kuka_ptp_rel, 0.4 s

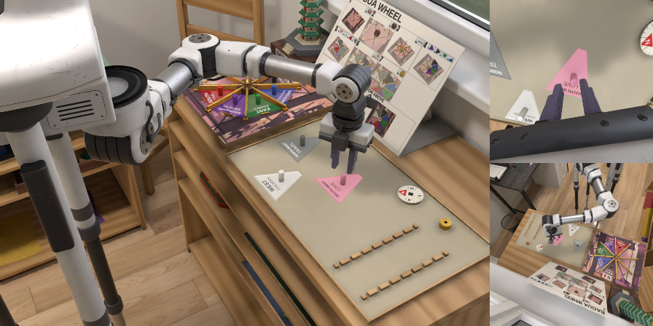R joints -58 84 88 108 95 94 -92, 717 34 67, -1 1 -100, 67 -74 -1, 28. Torso joints 608. Base. Camera 243 -871 939, 19 74 -65, 96 -29 -4

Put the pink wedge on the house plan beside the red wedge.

PTP_REL {A1 0.59, A2 -0.33, A3 0.56, A4 -0.32, A5 0.52, A6 -0.43, A7 -0.31}
